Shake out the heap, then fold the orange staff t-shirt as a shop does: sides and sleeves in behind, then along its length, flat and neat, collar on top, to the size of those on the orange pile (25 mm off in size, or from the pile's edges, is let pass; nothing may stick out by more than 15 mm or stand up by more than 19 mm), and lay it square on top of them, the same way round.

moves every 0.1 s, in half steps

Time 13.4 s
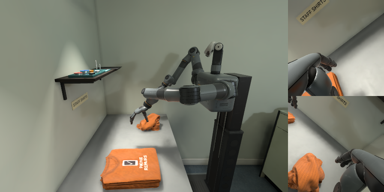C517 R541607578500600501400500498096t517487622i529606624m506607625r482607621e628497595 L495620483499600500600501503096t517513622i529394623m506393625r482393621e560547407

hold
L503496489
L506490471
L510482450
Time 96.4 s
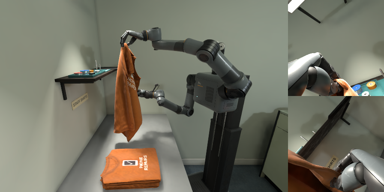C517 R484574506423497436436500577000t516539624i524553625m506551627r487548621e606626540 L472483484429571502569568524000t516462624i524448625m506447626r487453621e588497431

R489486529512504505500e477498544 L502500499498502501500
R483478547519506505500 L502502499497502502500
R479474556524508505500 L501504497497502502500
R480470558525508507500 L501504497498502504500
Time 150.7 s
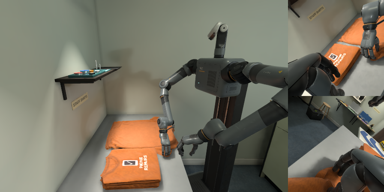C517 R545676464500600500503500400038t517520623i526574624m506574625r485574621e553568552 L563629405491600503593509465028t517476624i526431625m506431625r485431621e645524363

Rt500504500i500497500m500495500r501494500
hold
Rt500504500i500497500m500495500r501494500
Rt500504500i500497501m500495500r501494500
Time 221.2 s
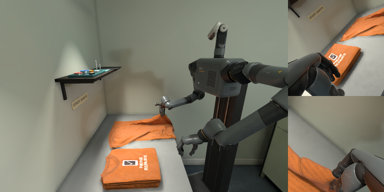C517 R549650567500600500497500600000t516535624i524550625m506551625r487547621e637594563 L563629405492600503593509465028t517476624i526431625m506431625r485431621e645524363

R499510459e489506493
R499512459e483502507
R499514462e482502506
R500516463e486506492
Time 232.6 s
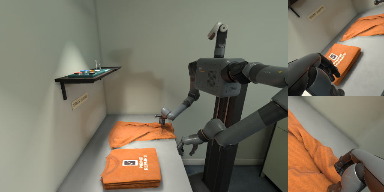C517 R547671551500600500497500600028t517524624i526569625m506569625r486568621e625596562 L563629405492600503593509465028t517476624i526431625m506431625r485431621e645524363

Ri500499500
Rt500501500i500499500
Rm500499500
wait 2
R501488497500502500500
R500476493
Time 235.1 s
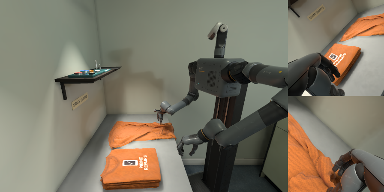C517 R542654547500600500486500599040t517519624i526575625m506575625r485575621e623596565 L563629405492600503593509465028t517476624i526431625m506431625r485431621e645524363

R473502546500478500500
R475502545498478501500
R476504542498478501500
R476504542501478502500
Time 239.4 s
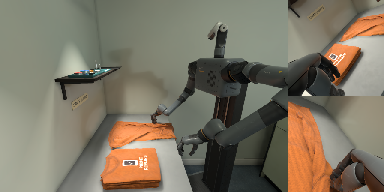C517 R530671568500600500448500585000t516538624i524550625m506550626r487548621e619589580 L563629405492600503593509465028t517476624i526431625m506431625r485431621e645524363

R498490497
R496482493
R496476489e497498506
R495472484e496498505
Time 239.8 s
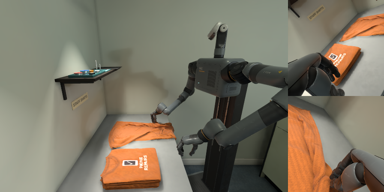C517 R529667566500600500448500585000t516538624i524550625m506550626r487548621e619589581 L563629405492600503593509465028t517476624i526431625m506431625r485431621e645524363

R492474479e495502499
R491478473
R491482468
R490484467
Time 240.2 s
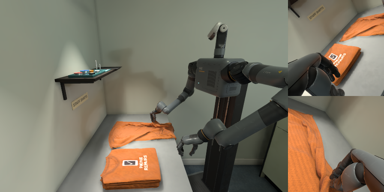C517 R527662560500600500448500585000t516538624i524550625m506550626r487548621e617590580 L563629405492600503593509465028t517476624i526431625m506431625r485431621e645524363

R490490467
R492496466
R490502467
R491508468
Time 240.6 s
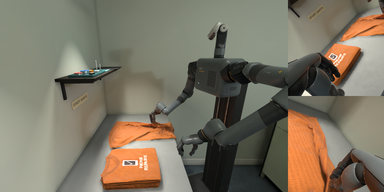C517 R525662552500600500448500585000t516538624i524550625m506550626r487548621e614592575 L563629405492600503593509465028t517476624i526431625m506431625r485431621e645524363

R492510470
R494512473
R496512477
R495510484
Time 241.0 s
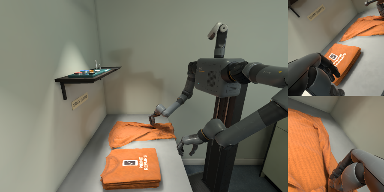C517 R524664547500600500448500585000t516538624i524550625m506550626r487548621e611594571 L563629405492600503593509465028t517476624i526431625m506431625r485431621e645524363

R498506492498500501500
hold
hold
hold
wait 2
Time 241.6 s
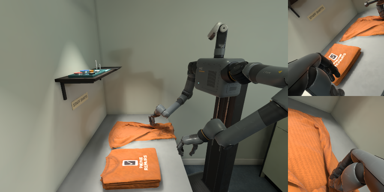C517 R523665546500600500448500585000t516538624i524550625m506550626r487548621e611594570 L563629405492600503593509465028t517476624i526431625m506431625r485431621e645524363

R502504499
R501510497
R498516497
R498518497
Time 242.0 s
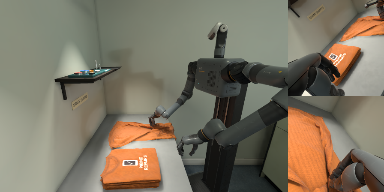C517 R523667546500600500448500585000t516538624i524550625m506550626r487548621e611594570 L563629405492600503593509465028t517476624i526431625m506431625r485431621e645524363

R498518497
R499516498e490498499
R499514498
R500510500
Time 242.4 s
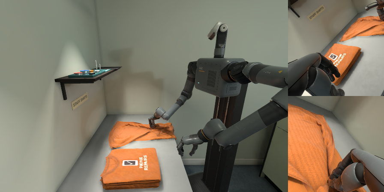C517 R523671545500600500448500585000t516538624i524550625m506550626r487548621e609594569 L563629405492600503593509465028t517476624i526431625m506431625r485431621e645524363

hold
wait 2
Rt504527488i499484493m500491495
Rt502515493i500495497m500500497r499507501
Rt501497498i501510500m500510500r499512500
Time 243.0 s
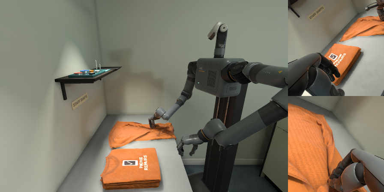C517 R523671545500600500448500585000t516539623i524551625m506551625r487551621e609594569 L563629405492600503593509465028t517476624i526431625m506431625r485431621e645524363

Rt500488500i501512500m500520502r499516500
Rt501485501i502517500m500518500r499511500
Rt500488501m500510499r499508500
Rt500495500i501506500r500505500
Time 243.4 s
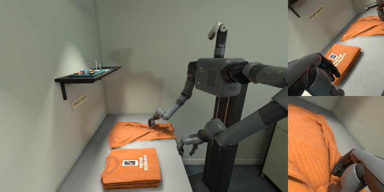C517 R523671545500600500448500585027t517525624i525568625m506569625r486565621e609594569 L563629405492600503593509465028t517476624i526431625m506431625r485431621e645524363

Rt500499500m500499500
Rr500502500
hold
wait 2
R499484494502500499500
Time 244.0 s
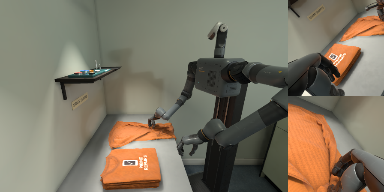C517 R523671545500600500448500585027t517525624i525568625m506568625r486568621e609594569 L563629405492600503593509465028t517476624i526431625m506431625r485431621e645524363

R495464491
R489444504
R484434521
R485440534
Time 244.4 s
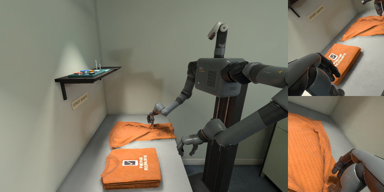C517 R520658547500600500448500585027t517525624i525568625m506568625r486568621e609594571 L563629404492600503593509465028t517476624i526431625m506431625r485431621e645524363

R486454543
R487462549e498486533
R484466553
R487470561
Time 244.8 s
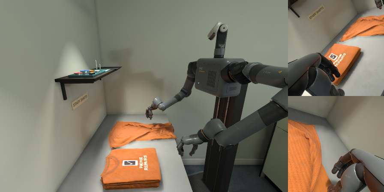C517 R517650558500600500448500585027t517525624i525568625m506568625r486568621e610591577 L563629405492600503593509465028t517476624i526431625m506431625r485431621e645524363

R488472567
R489476573
R490480578e508476537
R491486579
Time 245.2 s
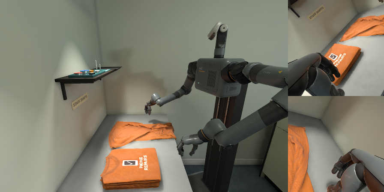C517 R515645575500600500448500585027t517525624i525568625m506568625r486568621e612587584 L563629405492600503593509465028t517476624i526431625m506431625r485431621e645524363

R493490576
R496496560
R497496543
R500498523
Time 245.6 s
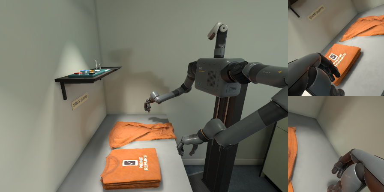C517 R514644587500600500448500585027t517525624i525568625m506568625r486568621e613583589 L563629405492600503593509465028t517476624i526431625m506431625r485431621e645524363

hold
R500500500
hold
R501500497t500503500i500497500m500497500r500497500
R508500482500496500500t500506500i500495500m500494500r500495500
R515502461500492500500i499495500r500495500
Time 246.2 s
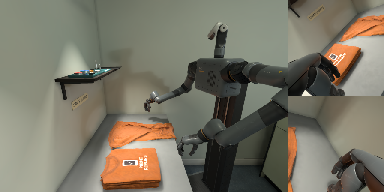C517 R515644585500600500447500585022t517527624i525566625m506565625r486566621e614583589 L563629405492600503593509465028t517476624i526431625m506431625r485431621e645524363

R522504446500486500500t500505500i499494500m500494500r500494500e513500499
R528508433500484500500t500505500i499494500m500494500r500494500e516500500
R530512427501484502500t500505500i499494500m500494500r500494500
R528516428500482500500t500505500i499494500m500494500r501494500
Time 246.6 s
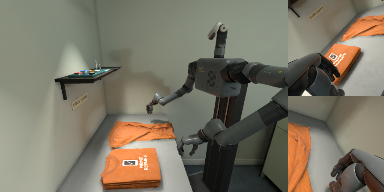C517 R520646572500600501438499578008t517534624i525559625m506558625r486559621e617584588 L563629405492600503593509465028t517476624i526431625m506431625r485431621e645524363

R526518429498482501500t500505500i499494500m500494500r501494500
R524520430498484501500t500505500i499494500m500495500r500494500
R524524433500482500500t500505500e503506489
R522524434500482500500t500503499i500497499m500498499e499506491
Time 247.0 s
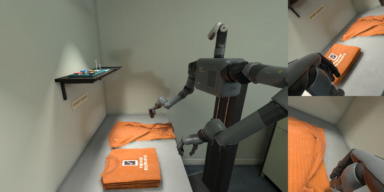C517 R525650556500600501428499569000t517539624i524553625m506552625r487552621e619586585 L563629405492600503593509465028t517476624i526431625m506431625r485431621e645524363

R522526434499482498500t501511496i499493497m500496498e499510487
R521528432499482498500t502516494i499490496m500495498e498512485
R522532430498482501500t501513495i499492496m500496498e495512480
R521538428498482501500t501504499i500496499m500500499e495514475
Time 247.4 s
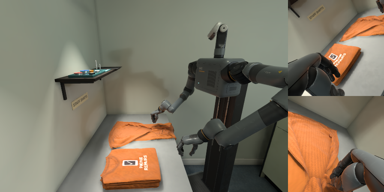C517 R530656541500600500419500559000t516542623i524551625m506550624r487551621e619588582 L563629405492600503593509465028t517476624i526431625m506431625r485431621e645524363

R519544433500482500500t501502500i500498499e492514474
R515548445500484500500t501502499e490514478
R508552470500488500500m500499500e489510485
R503552489
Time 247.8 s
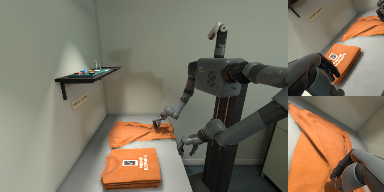C517 R533667530500600501413499549000t517541623i524552625m506551624r487551621e617591577 L563629404491600503593509465028t517476624i526431625m506431625r485431621e645524363

R499544498498498501500t500502499
R500536500
R500520500
hold
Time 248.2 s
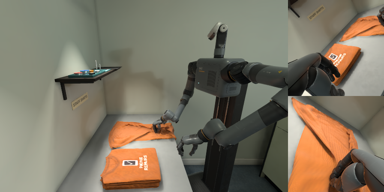C517 R533675529500600501412499548000t516541623i524552625m506550624r487551621e616592574 L563629405492600503593509465028t517476624i526431625m506431625r485431621e645524363

R500498500t501507498i499494498m500497499r500496500
Rt502517494i499488496m500494498
Rt504526488i499483493m500492496
Rm500492496
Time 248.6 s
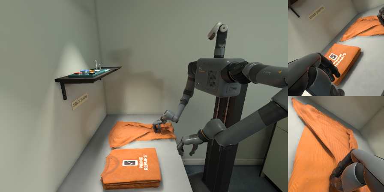C517 R533675529499600500412499548000t516543622i524551625m506549624r487548621e616592575 L563629405491600503593509465028t517476624i526431625m506431625r485431621e645524363

R498500501
R494500501
R489500502499498498500
R488500503
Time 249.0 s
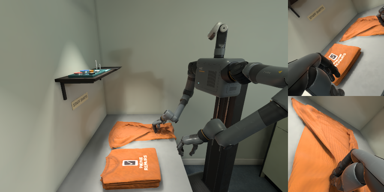C517 R532675530500600500412500547000t516544622i524551625m506549624r487547621e615592575 L563629405491600503593509465028t517476624i526431625m506431625r485431621e645524363

R486498504
R486500504
R488500503
R492500502
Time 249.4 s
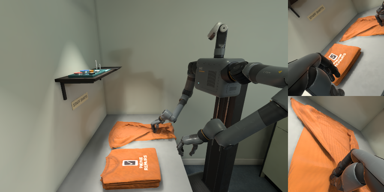C517 R529675530500600500412500547000t516544622i524551625m506549624r487547621e613593574 L563629405492600503593509465028t517476624i526431625m506431625r485431621e645524363

R496498500
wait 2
R500500500
hold
R500498500t504523489m500493496r500501500
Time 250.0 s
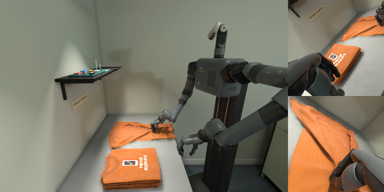C517 R529675530500600500412500547000t516544622i524551625m506549624r487547621e613593574 L563629405492600503593509465028t517476624i526431625m506431625r485431621e645524363

R500484500t503513494i500495497m500500498r499507501
R501466502t501492500i501509500m500516502r498520502
R501456502500502500500t502483501i502518500m500524502r498520500e502492515
R500452504500504500500t501480502i502517501m500518502
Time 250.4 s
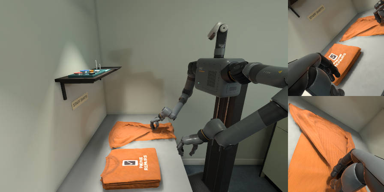C517 R529667530500600500412500548014t517534622i525562625m506567626r486565622e614591576 L563629405492600503593509465028t517476624i526431625m506431625r485431621e645524363

R502462508500512500500t500482502i501515500m500511499r499507498
R504472511500522500500r499506499
R507476519500528500500
R509480527502528499500
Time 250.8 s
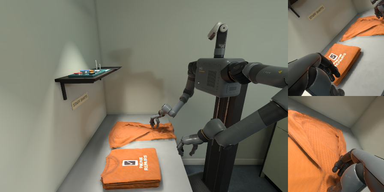C517 R530660534500600500422500562035t517521624i526573625m506573625r485572621e616592576 L563629405492600503593509465028t517476624i526431625m506431625r485431621e645524363

R513484534501528497500
R513484539500528500500
R514486540500528500500
R516492539502528499500
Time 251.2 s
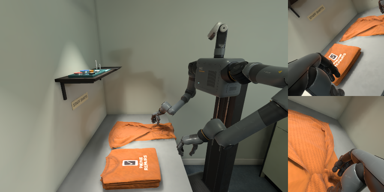C517 R533657542500600500437500577036t517521624i526573625m506573625r485573621e620592574 L563629405492600503593509465028t517476624i526431625m506431625r485431621e645524363

R517494537500528500500e512500497
R516498535500528500500
R515500533502526499500
R514504531502528499500
